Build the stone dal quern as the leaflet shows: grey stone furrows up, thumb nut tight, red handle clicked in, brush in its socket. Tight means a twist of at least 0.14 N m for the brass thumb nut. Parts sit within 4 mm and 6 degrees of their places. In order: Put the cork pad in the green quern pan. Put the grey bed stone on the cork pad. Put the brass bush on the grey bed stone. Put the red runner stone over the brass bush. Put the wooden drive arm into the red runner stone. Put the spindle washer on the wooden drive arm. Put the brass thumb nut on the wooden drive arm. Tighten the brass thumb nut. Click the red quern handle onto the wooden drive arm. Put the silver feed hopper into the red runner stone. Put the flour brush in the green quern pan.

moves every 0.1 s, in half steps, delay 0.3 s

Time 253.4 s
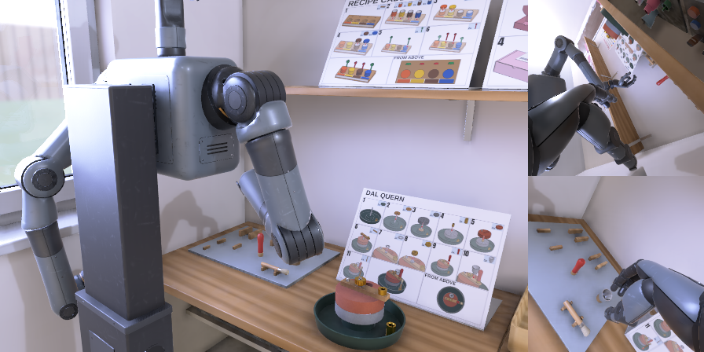C513 R511611563508600501529497596032t516523624i526571625m506571624r487540567e519579453 L408624540532467589411522541096t517513622i529394623m506393625r482393621e370557490

R451496573501474498500e526478579
R461496560500478500500e528474568
R471498545502484501500e527474553
R480498532502490501500e526476540
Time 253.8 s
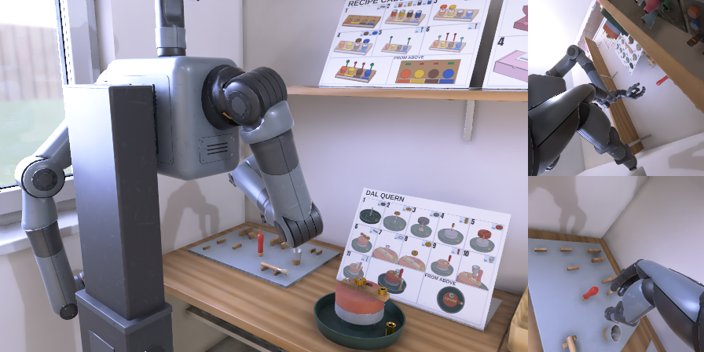C513 R499610581509600502507497600032t516523624i526571625m506571624r487540567e522576472 L408624540532467589411522541096t517513622i529394623m506393625r482393621e370557489

R491498516500494500500e518484523
Re508494506
hold
hold
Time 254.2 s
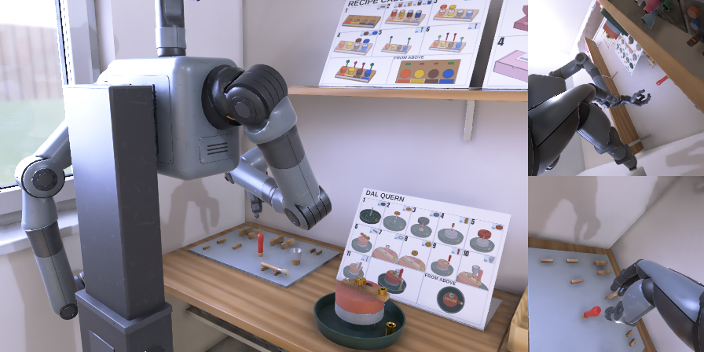C513 R494610589510600503497497600032t516523624i526571625m506571624r487540567e527571481 L408624540532467589411522541096t517513622i529394623m506393625r482393621e370557490

R500500500
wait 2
R503516499
R508534498
R511548498501500503500
